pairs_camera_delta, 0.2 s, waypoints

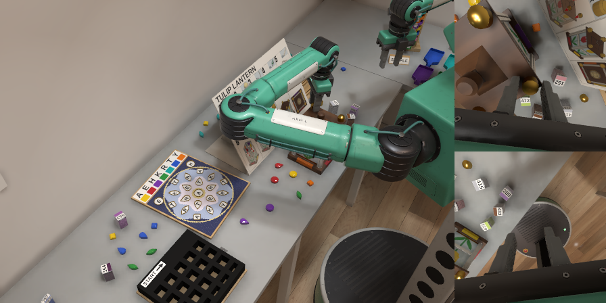R 547 -298 1530, 2 69 73, 97 -17 14, 40. L 291 -158 1515, 1 69 72, -17 -71 68, 31. Base. Camera 1176, -1 -68 -73

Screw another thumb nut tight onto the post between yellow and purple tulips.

R: position x=+0 y=+0 z=+0 | L: position x=+0 y=+0 z=+0 rotation rx=+0.2 ry=+28.4 rz=+30.1 grip=-31 | base forward=+0 left=+0 turn_left=+0.0
